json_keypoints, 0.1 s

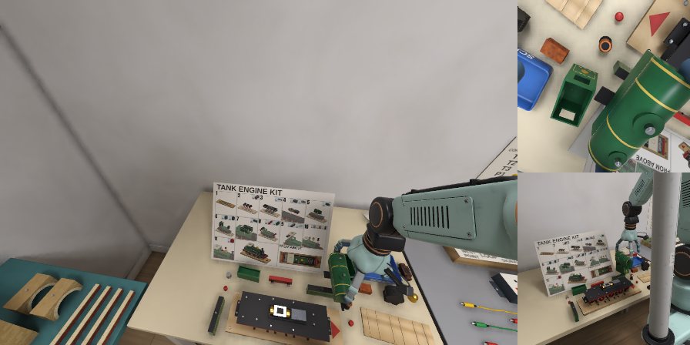R 334 -4 166, 2 0 -100, -5 100 0, 134, tips 0 -80 147, 68 36 145, -59 34 148. Base. Camera 58 224 716, 77 12 -63, 16 -99 0
{"arm": {"points": [331.4, -3.7, 286.5, 337.4, -80.9, 166.7, 329.8, 73.0, 166.3], "thumb": [0.0, -80.2, 146.7], "index": [68.1, 36.2, 144.9], "middle": [-58.5, 34.0, 147.5]}, "base": [0.0, 0.0, 0.000]}

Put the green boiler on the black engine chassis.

{"arm": {"points": [319.2, 35.7, 285.5, 347.3, -28.5, 165.6, 295.3, 101.0, 165.4], "thumb": [0.0, -80.3, 146.7], "index": [61.2, 35.3, 146.8], "middle": [-49.0, 32.7, 148.7]}}
